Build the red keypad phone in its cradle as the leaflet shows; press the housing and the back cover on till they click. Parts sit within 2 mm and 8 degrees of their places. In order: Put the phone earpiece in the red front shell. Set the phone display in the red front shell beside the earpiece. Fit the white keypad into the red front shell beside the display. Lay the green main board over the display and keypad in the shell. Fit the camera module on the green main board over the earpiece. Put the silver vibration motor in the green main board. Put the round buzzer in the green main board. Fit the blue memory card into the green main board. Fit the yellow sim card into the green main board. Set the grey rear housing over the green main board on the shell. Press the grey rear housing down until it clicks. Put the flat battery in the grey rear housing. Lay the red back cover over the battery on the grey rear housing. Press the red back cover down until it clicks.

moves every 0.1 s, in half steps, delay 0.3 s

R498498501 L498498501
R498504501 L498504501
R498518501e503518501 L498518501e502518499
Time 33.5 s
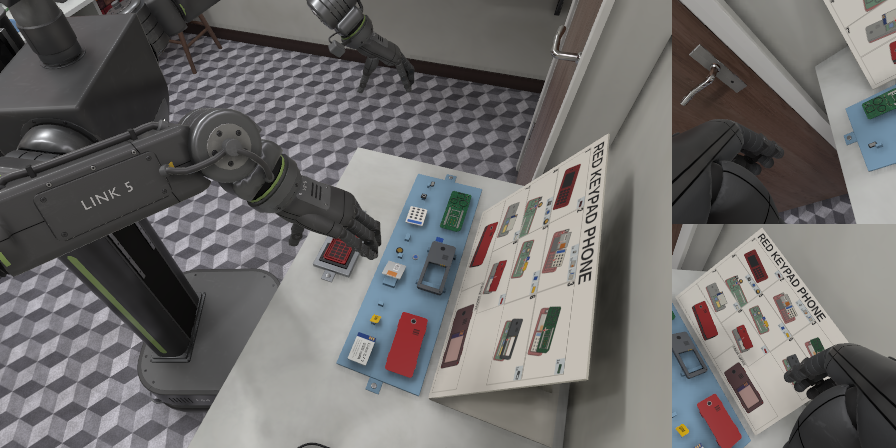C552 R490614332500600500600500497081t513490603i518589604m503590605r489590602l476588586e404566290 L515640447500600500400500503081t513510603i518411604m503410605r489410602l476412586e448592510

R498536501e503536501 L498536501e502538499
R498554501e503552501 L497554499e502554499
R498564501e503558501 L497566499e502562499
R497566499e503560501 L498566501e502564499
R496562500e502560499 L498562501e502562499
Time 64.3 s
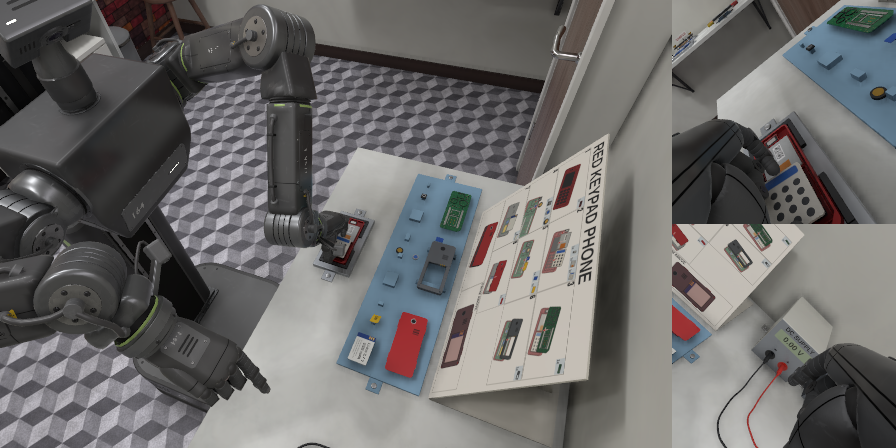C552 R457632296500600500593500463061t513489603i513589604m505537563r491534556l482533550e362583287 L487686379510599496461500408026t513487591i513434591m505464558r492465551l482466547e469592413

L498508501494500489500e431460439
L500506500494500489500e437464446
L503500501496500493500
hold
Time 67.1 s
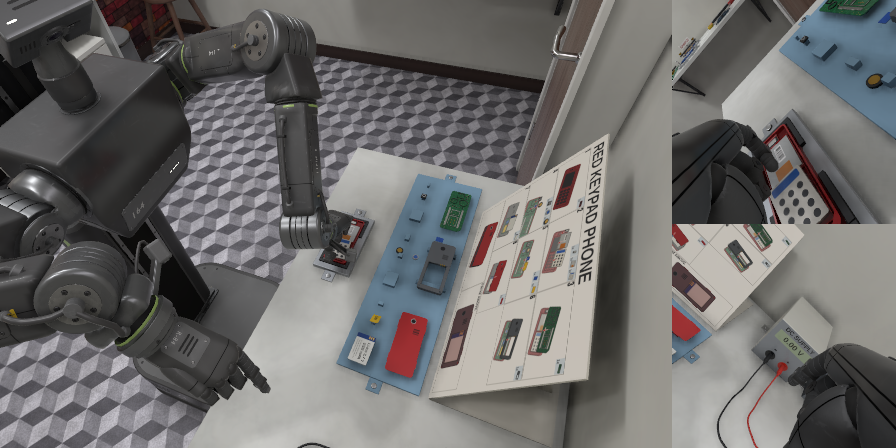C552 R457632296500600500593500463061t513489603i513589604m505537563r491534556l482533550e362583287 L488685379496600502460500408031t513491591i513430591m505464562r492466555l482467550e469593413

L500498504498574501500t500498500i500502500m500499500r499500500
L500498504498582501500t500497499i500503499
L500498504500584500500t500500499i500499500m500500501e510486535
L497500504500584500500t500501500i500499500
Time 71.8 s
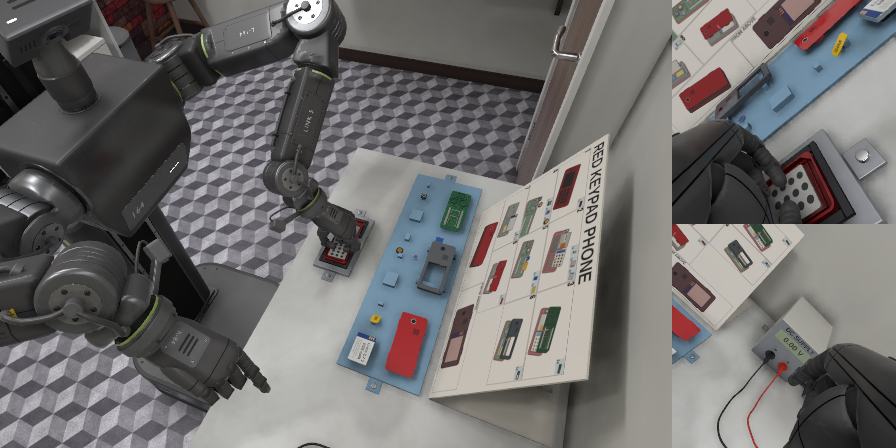C552 R457632296500600500593500463061t513489603i513589604m505537563r491534556l482533550e362583287 L488688379500600500405500532006t514474590i515447591m505464563r492466556l482467550e483602447

L499486503
L499486503t501502501
Lt500501500
Lt499500499i500500499
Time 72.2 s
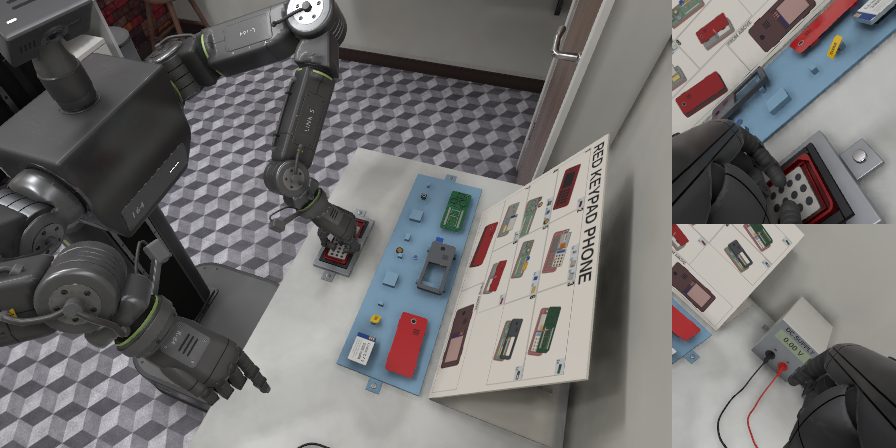C552 R457632296500600500593500463061t513489603i513589604m505537563r491534556l482533550e362583287 L488688378500600500406500534006t514474590i515447592m505464563r492466556l482467550e483602447

hold
L498498501
hold
hold
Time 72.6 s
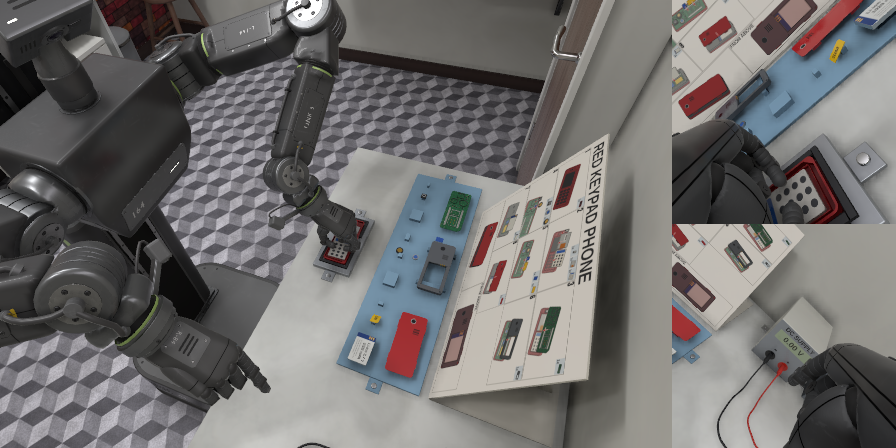C552 R457632296500600500593500463061t513489603i513589604m505537563r491534556l482533550e361583287 L488686379500600500406500534007t514475591i515446592m505464563r492466556l482467550e482601448

hold
L498498501
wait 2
L503498519500508500500
L510498535500516500500e501508556
L515500549e503522578
L519502551e503534582
L514506538e504536562
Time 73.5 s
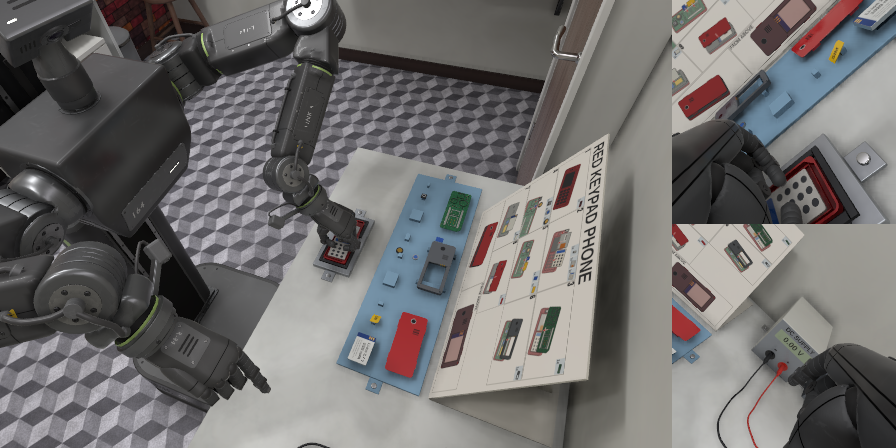C552 R457632296500600500593500463061t513489603i513589604m505537563r491534556l482533550e361583287 L488686379500600500407500536007t514475591i515446591m505464563r492466556l482467550e482601448

L508510523e504536537
L503512510e503524514
hold
L498506501
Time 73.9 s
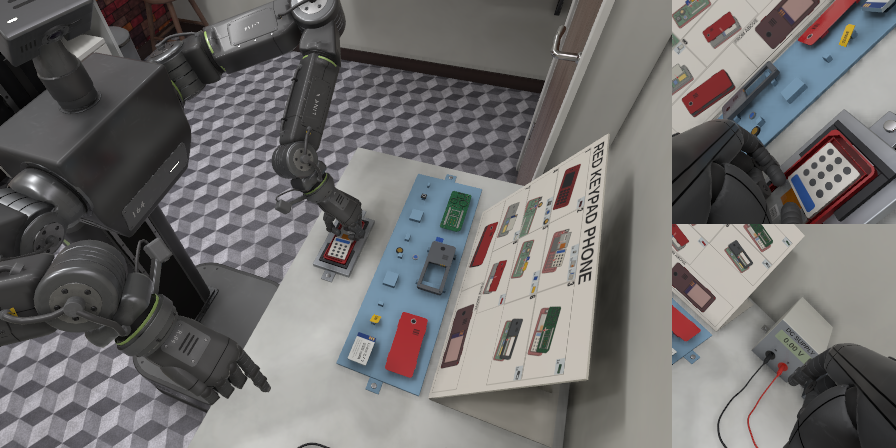C552 R457632296500600500593500463061t513489603i513589604m505537563r491534556l482533550e361583287 L491687386500600500409500541007t514475591i515446591m505464563r492466556l482467550e483605460

L496502497
L495500496
L497500495
L497500495
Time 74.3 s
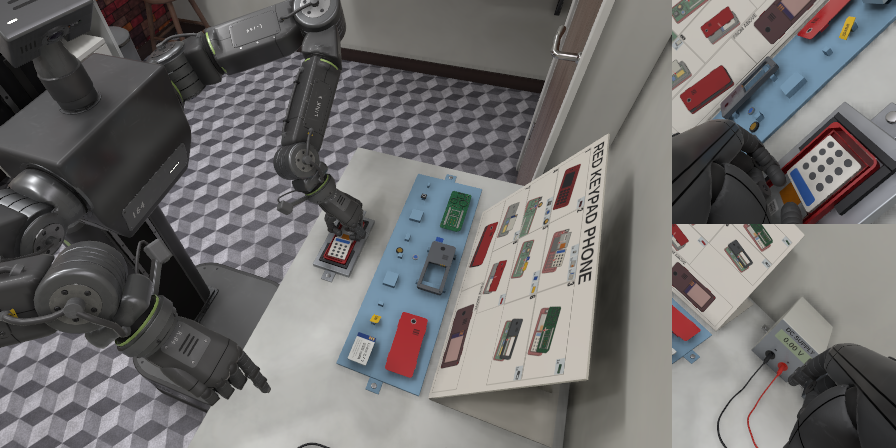C552 R457632296500600500593500463061t513489603i513589604m505537563r491534556l482533550e361583287 L491688387500600500409500541007t514475591i515446591m505464563r492466556l482467550e483608462

L497500495
L496498493
L496498493
L496496493
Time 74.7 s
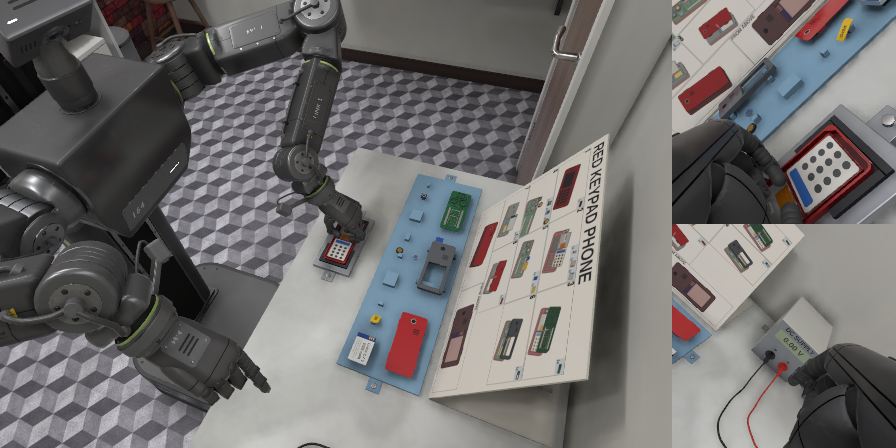C552 R457632296500600500593500463061t513489603i513589604m505537563r491534556l482533550e362583287 L490688386500600500409500541007t514475591i515446591m505464563r492466556l482467550e483608461

L497494495
L494488494
L493484495
L493486495
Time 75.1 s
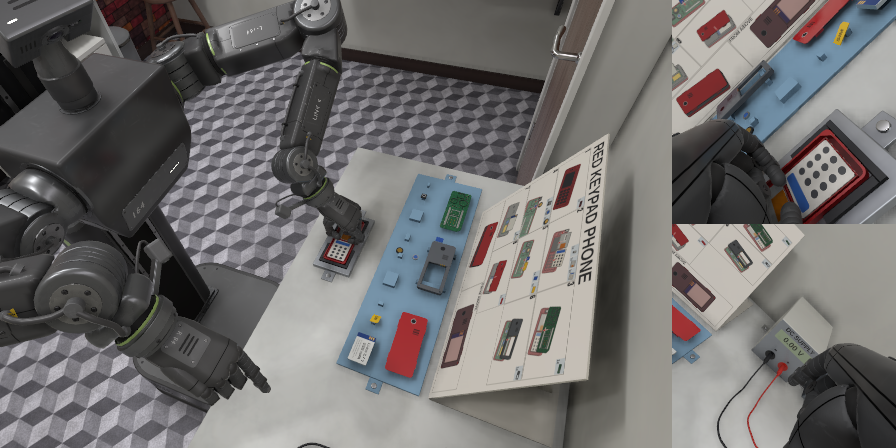C552 R457632296500600500593500463061t513489603i513589604m505537563r491534556l482533550e362583287 L490688384500600500409500541007t514475591i515446591m505464563r492466556l482467550e484608460

hold
hold
hold
L499498503
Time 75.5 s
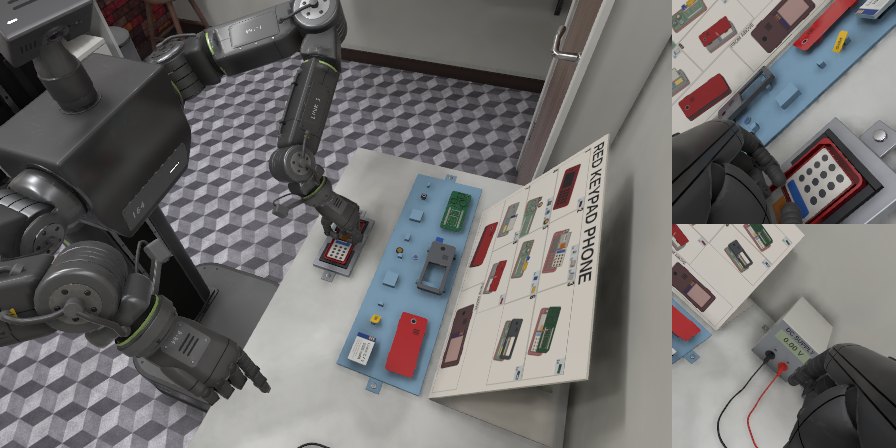C552 R457632296500600500593500463061t513489603i513589604m505537563r491534556l482533550e362583287 L489686383500600500409500541007t514475591i515446591m505464563r492466556l482467550e483607459

hold
L506490503t500506500i499494500
L517478507t499512501i498489500
L544472515t498515501i498485501
L577474524t499511500e490486540
L605482534
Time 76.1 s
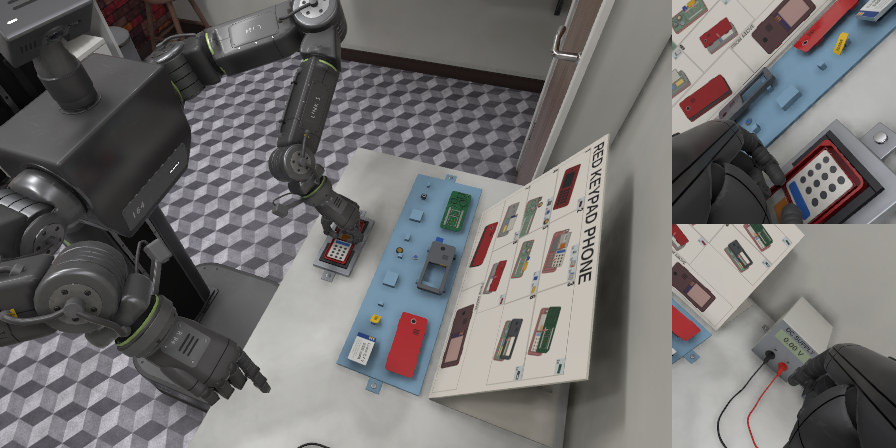C552 R457632296500600500593500463061t513489603i513589604m505537563r491534556l482533550e362583287 L490685383500600500409500541012t514478591i514443591m505464563r492466556l482467550e483607459

L621490539e494516551
L629494542
L632496542
L632500542499498498500
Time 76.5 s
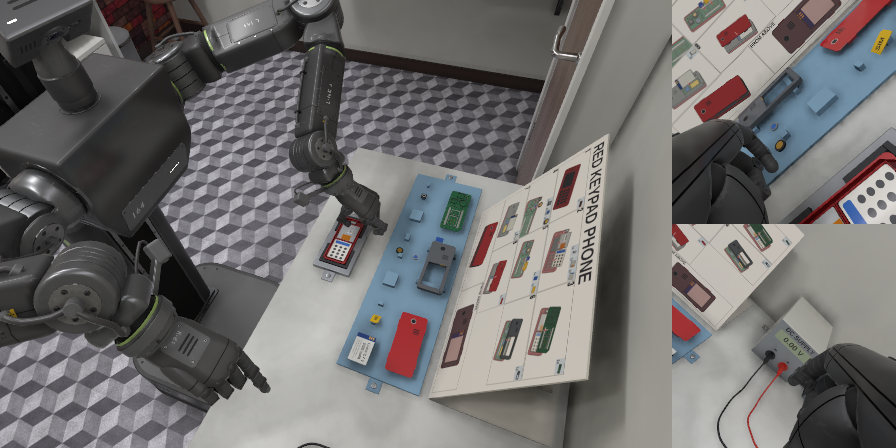C552 R457632296500600500593500463061t513489603i513589604m505537563r491534556l482533550e361583287 L502682387499600501409499541031t513491591i513430592m505464563r492466556l482467550e482605464

L632500542
L632502542
L631506541e509520479
L620514537e512524471
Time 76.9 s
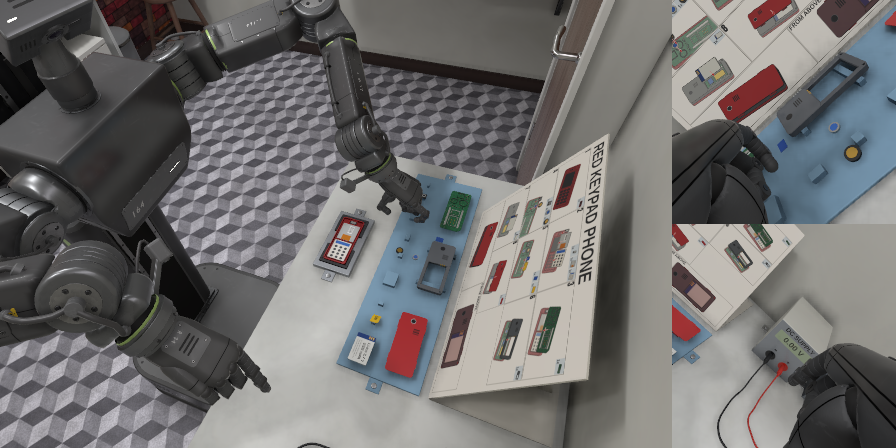C552 R457632296500600500593500463061t513489603i513589604m505537563r491534556l482533550e361583287 L523681393499600500408499540032t513491591i512430592m505464563r492466556l482467550e481608470

L598524531e512530468
L569526522e509528475
L538520511
hold
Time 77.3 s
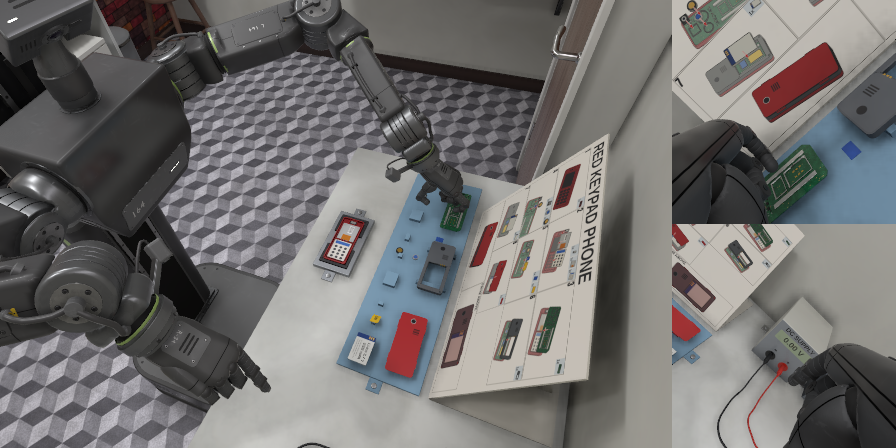C552 R457632296500600500593500463061t513489603i513589604m505537563r491534556l482533550e361583287 L541683399499600500408499540032t513491591i512430592m505464563r492466556l482467550e482611468

hold
hold
L498498501
L498500501
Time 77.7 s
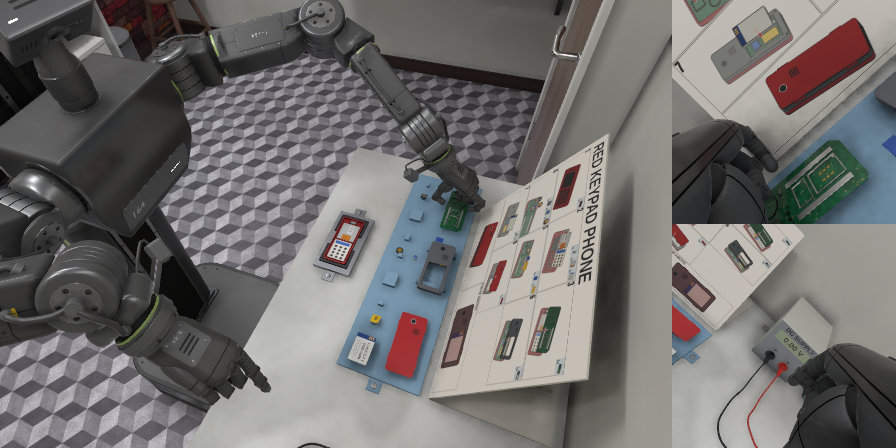C552 R457632296500600500593500463061t513489603i513589604m505537563r491534556l482533550e361583287 L550686402500600500408500540032t513491591i512430592m505464563r492466556l482467550e484615465

L498504501
L498512501
L498516501
L498518501
hold
